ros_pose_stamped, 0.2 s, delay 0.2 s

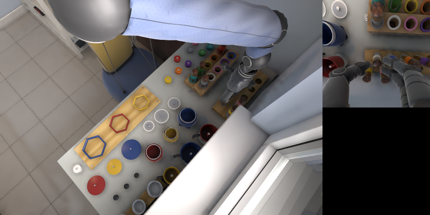R 844 -45 906, 0 -1 -100, 6 100 -1, 31, tips 0 -27 177, 15 26 178, -15 26 178. Base. Camera 866 -471 1655, -26 24 -94, 76 65 -4
pose: {position: {x: 0.8444, y: -0.0447, z: 0.9061}, orientation: {x: -0.028, y: -1.000, z: 0.004, w: 0.000}}
gripper: {position: 0.0309}
thumb: {thumb_x: 0.0000, thumb_y: -0.0273, thumb_z: 0.1767}
index: {index_x: 0.0152, index_y: 0.0261, index_z: 0.1781}
middle: {middle_x: -0.0152, middle_y: 0.0259, middle_z: 0.1785}
base: {forward: 0.0000, left: 0.0000, turn_left: 0.000}

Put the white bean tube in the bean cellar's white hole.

pose: {position: {x: 0.8450, y: -0.0456, z: 0.8905}, orientation: {x: -0.028, y: -1.000, z: 0.003, w: 0.000}}
gripper: {position: 0.0055}
thumb: {thumb_x: 0.0000, thumb_y: -0.0192, thumb_z: 0.1767}
index: {index_x: 0.0152, index_y: 0.0180, index_z: 0.1781}
middle: {middle_x: -0.0152, middle_y: 0.0162, middle_z: 0.1785}
